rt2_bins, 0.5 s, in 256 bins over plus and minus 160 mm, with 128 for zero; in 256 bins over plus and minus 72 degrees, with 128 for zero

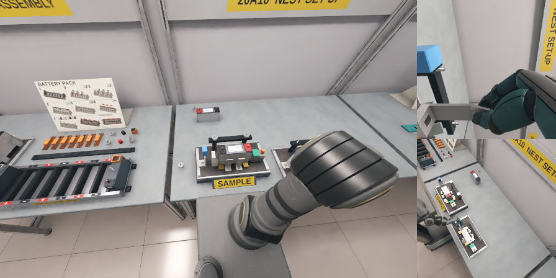R 300 -375 199, 27 -65 -71, 95 5 31, 0, tips 13 33 104, 16 44 104, 4 45 105. Base. Head -6 53. Camera 13 151 691, 60 -6 -80, -10 -100 0

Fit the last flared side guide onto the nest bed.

0 112 115 93 129 128 125 255 128 128 128 128 128 128 128 128 128 128 128 128 128 128
